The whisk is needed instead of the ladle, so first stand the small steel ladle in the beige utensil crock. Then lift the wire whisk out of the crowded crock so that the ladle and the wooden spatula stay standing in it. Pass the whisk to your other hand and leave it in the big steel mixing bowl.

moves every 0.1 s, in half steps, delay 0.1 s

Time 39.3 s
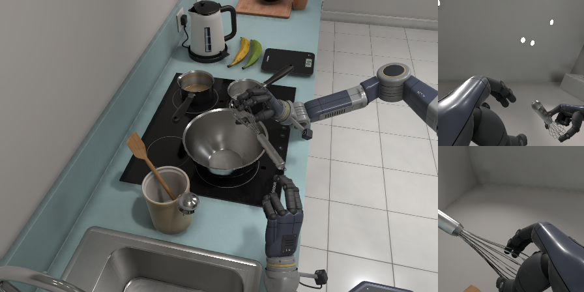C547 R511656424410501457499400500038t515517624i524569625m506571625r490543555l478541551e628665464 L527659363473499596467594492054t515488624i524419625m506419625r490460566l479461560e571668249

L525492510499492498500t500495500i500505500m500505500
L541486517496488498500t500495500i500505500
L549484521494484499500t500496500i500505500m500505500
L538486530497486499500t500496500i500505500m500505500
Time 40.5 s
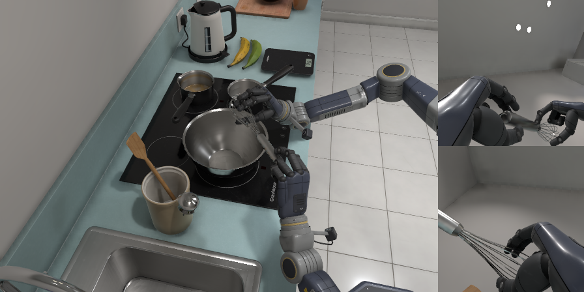C547 R511657425410501457499400500038t515517624i524569625m506571625r490543555l478541551e628664464 L531656383461502592470594485022t515474624i524438626m506436625r490460566l479461560e567677259

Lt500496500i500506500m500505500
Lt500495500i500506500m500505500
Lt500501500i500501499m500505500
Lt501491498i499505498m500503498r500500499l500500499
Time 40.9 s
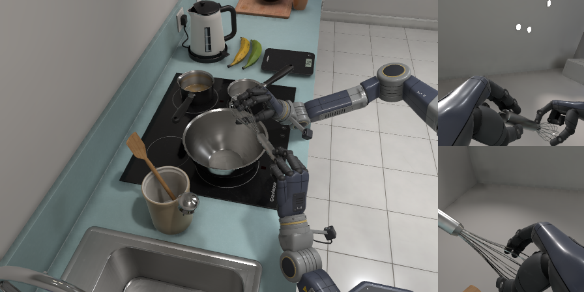C547 R511656425410501457499400500038t515517624i524569625m506571625r490543555l478541551e628664464 L531656384461502592470594485015t515472625i524444626m506441626r490460566l479461560e567677260

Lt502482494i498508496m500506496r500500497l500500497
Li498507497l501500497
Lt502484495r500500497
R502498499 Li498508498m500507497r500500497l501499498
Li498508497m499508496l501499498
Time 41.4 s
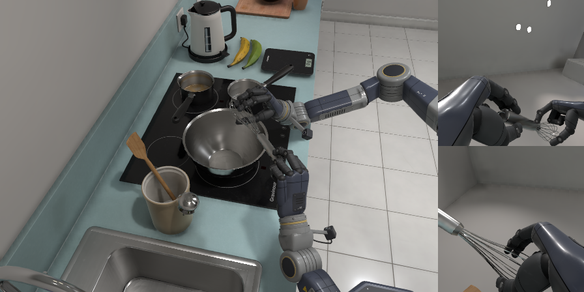C547 R511656424410501457499400500038t515517624i524569625m506571625r490543555l478541551e628664464 L531656384461502592470594485012t515470624i524444625m506441625r490460562l479461556e567677260

Rt502520496i499492498m499490496 Lt502484495i498509497r500500497l500500498
R504498500t501507499i500497499m500496499 Lt502483495r500500497l500500498
Rt500499500i500501500m500501500 Ll500500498
R504498500t500498500i500502500m500502500 Lt502482495r500499498l500499498
R504498500t500498500i500503500m500503500 Lt502482494m500509496l500499498
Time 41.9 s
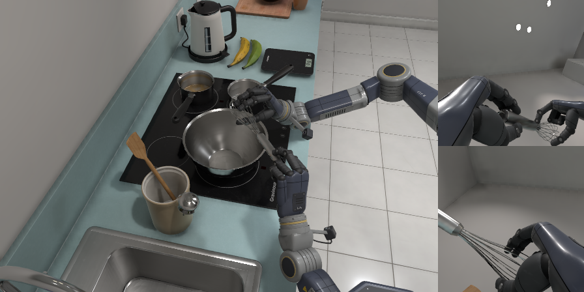C547 R511656425410501457499400500041t516515624i524570625m506573625r490543555l478541551e628664464 L531656384461502592470594485012t515470624i524444625m505441625r491460558l479460553e567677260

R506498498t500497500i500504500m500504500 Lt502481494r499499498
R507498500t499490500i500513501m500512500r500498504l500499504 Li498509496r499499499l500499499
R512498504t499480499i500521500m500519500r500499503l500499503 Li498510496
R521498508t500481500i500520501m500521500r500498506l501498505 L500498500498500501500
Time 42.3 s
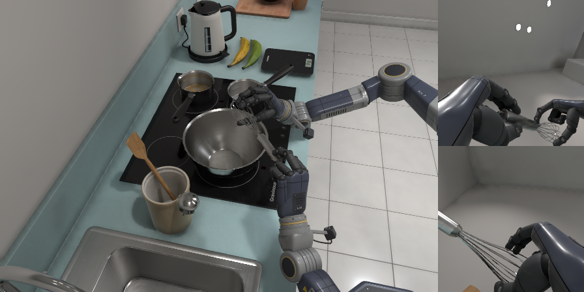C547 R512656425410501457499400500058t515508624i524580626m506582625r490542558l478541553e629664464 L531656384461502592470594485012t515470624i524444625m506441625r490459557l478458551e567677260

R540498515t500489500i500514500l501500503e531494511 L496500505494502499500t502480493m500510495r500498499
R557496523t500498500i500507500r500500502l500500503e546486516 L489504512491504496500
R570490532r500500502l500500503e563484517 L474506523485504495500t502479493m500511495
R576486535t500501500r500500502l500500502e571484515 L461510532479506492500i497510496
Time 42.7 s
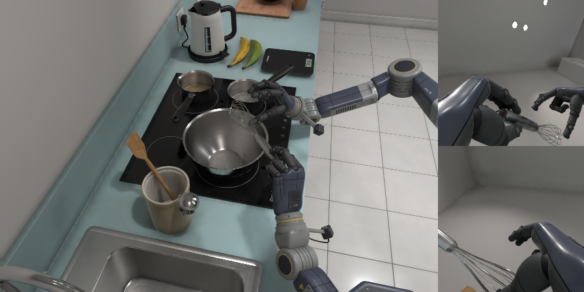C547 R522656430410501457499400500090t515494624i524599626m506599625r490541562l478540557e637663467 L529657386463508592471594480011t515469624i524445625m506441625r490457556l478458551e566674261

R581482539e576476511 L454512539473508491500
R584478539r500500502l501500501e578468507 L450514544470508490500
R580474537e575468502 L452512540472506489500
R572476532r500500502e564472500 L458510534475506490500
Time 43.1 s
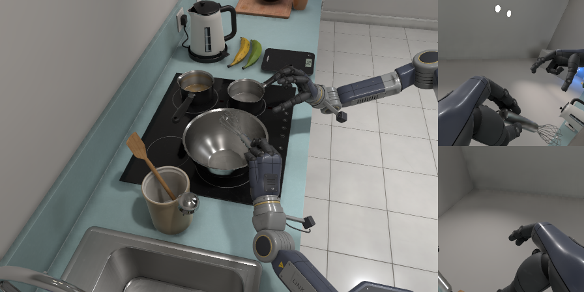C547 R539652439410501457499400500090t515494624i524599626m506599625r490541565l478540559e654658469 L518661395469530591476589463012t515469624i524444625m506441625r490457556l478458551e559657270

R554482522r500499501l500499501e544476496 L468506525481504493500
R534488512 L481502515488502496500
R515492502
L499498498
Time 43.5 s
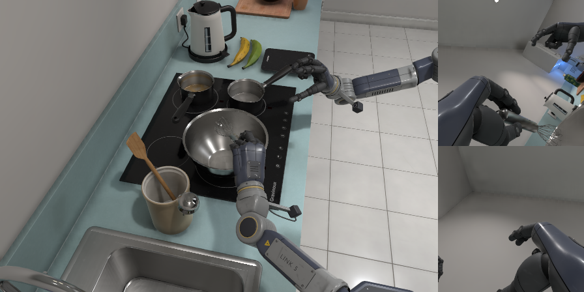C547 R550649444410501457499400500090t515494624i524599626m506599625r490540566l478539560e666652469 L512663400474542587479585452012t515469624i524444625m506441625r490457556l478458551e557646280

R501498497
hold
L503500498
L503508498
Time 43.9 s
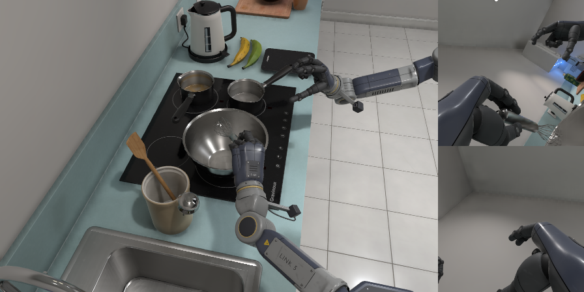C547 R549649444410501457499400500090t515494624i524599626m506599625r490540566l478539560e666652469 L512663401474542587479585452012t515469624i524444625m506441625r490457556l478458551e557646280

L503520498
L503538498
L503554501
L503558501
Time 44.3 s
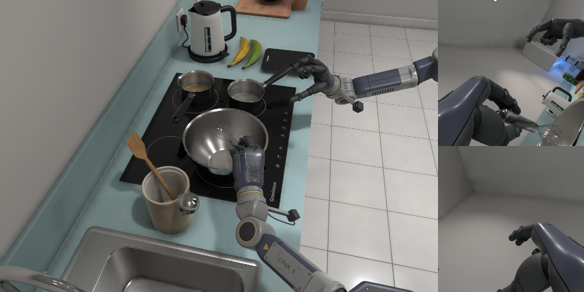C547 R550649444410501457499400500090t515494624i524599626m506599625r490540566l478539560e666652469 L512670401474542587479585452012t515469624i524444625m506441625r490457556l478458551e557650281

L503554501501500502500e498532515
L503542498e499524513
L503532498
L503522498
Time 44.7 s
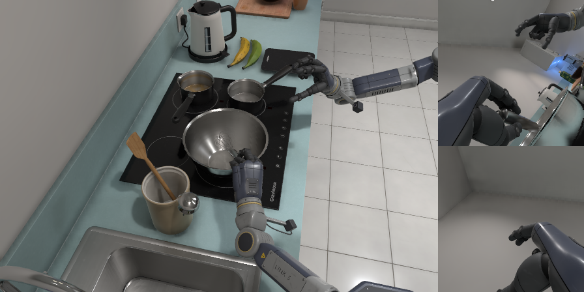C547 R549649444410501457499400500090t515494624i524599626m506599625r490540566l478539560e666652469 L512681401473542587478585452012t515469624i524444625m506441625r490457556l478458551e556657283

L502510496
L502504496
hold
hold
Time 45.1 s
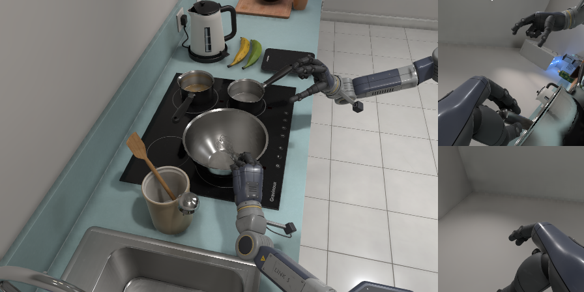C547 R549649444410501457499400500090t515494624i524599626m506599625r490540566l478539560e666652469 L512684401473542587478585452012t515469624i524444625m506441625r490457556l478458551e556659283

hold
Lt502489497i499505498m500506497
L501496494t500499500i500501500m500501500
L503496493t500501500i500499500m500499500
Lt500503500i500497500m500497500
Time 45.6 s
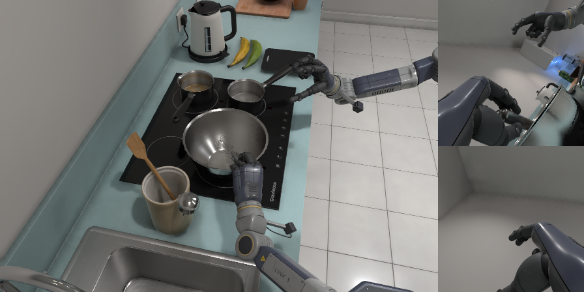C547 R549649444410501457499400500090t515494624i524599626m506599625r490540566l478539560e666652469 L512683401473542587478585452013t515470624i524444625m506440626r490457556l478458551e556659283

L503496493t500503500i500496500m500496500
Lt500507500i500488500m500491500r500501502l500501501
Lt500515500i500482500m500485500r500503503l500500503
Lt500521500i500476500m500479500r500501505l500501504
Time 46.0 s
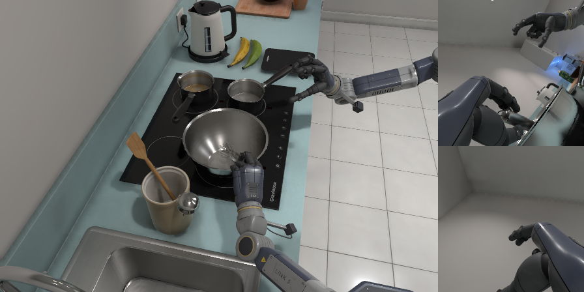C547 R549649444410501457499400500090t515494624i524599626m506599625r490540566l478539560e666652469 L512683400473542587478585452023t515475624i524438626m506435626r490457556l478458551e557659282

L504494488t500518500i500479500m500481500r500501503l501503504
L510488475t500509500r500500502l501502505
L513480461r500500502
L517474449r500500502
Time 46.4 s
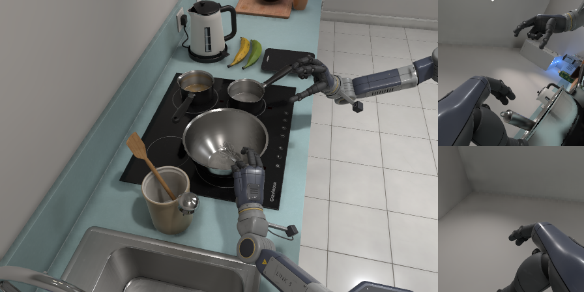C547 R549649444410501457499400500090t515494624i524599626m506599625r490540566l478539560e666652469 L513682398473542587478585452068t514495624i524412626m506412626r490459561l479461556e557658279

L520468445r500500502l500500502
L524460445r500500502
L528446447r500500502e519458448
L535436450r500500502e523448450
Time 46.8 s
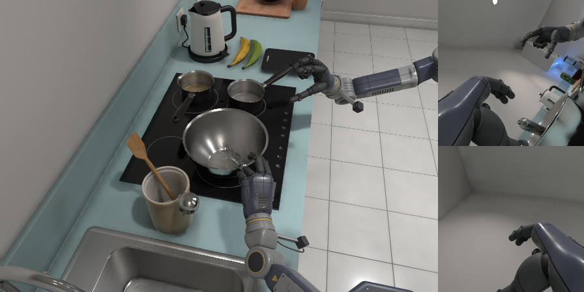C547 R549649444410501456499400500090t515494624i524599626m506599625r490540566l478539560e666652469 L517675387473542587478585452070t514496624i524411626m506411626r490459564l478461560e560653267

L537432453e527448452
L534434457r500501501e529454456
L527450468e521468473
L516470480e514478484
